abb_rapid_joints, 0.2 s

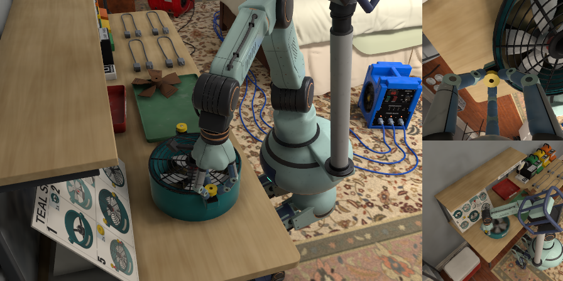R joints -50 13 85 -11 72 -165, 350 365 127, 3 1 -100, -79 -61 -3, 24, tips 0 -22 146, 17 9 146, -16 9 146. Torso joints 86. Base. Camera 529 974 772, -22 -75 -62, -96 27 1
MoveAbsJ [-50.3,13.3,84.6,-11.4,72.3,-165.0], vmax, fine, tool0;
g_MoveTo 23.9;
Set_thumb [0.0,-21.8,146.1];
Set_index [17.0,9.3,145.8];
Set_middle [-16.4,8.8,145.5];
Set_torso [85.9];
Set_base [0.0,0.0,0.0];

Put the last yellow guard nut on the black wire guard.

MoveAbsJ [-50.2,13.4,85.1,-11.4,71.7,-165.0], vmax, fine, tool0;
g_MoveTo 8.7;
Set_thumb [0.0,-15.3,143.7];
Set_index [11.2,5.2,143.3];
Set_middle [-10.0,3.1,142.4];
Set_base [-0.1,0.2,0.0];
